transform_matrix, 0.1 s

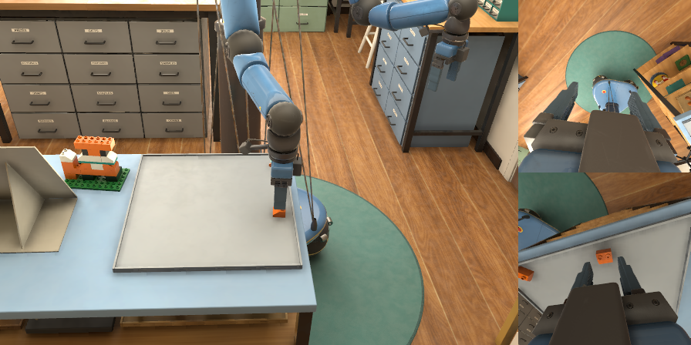R 517 -417 921, 0 0 -100, 71 -71 0, 47. L 551 217 1046, 0 0 -100, 0 -100 0, 94. Base. Camera 1158 -1092 1698, -58 55 -60, 67 74 2
right matrix: 0.708 0.706 0.003 0.517 0.706 -0.708 0.000 -0.417 0.002 0.002 -1.000 0.921; gripper: 0.047
left matrix: 1.000 0.000 0.000 0.551 0.000 -1.000 0.000 0.217 0.000 0.000 -1.000 1.046; gripper: 0.094
base: 0.000 0.000 0.000

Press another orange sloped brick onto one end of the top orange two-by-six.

right matrix: 0.708 0.706 0.004 0.517 0.706 -0.708 0.000 -0.418 0.003 0.003 -1.000 0.920
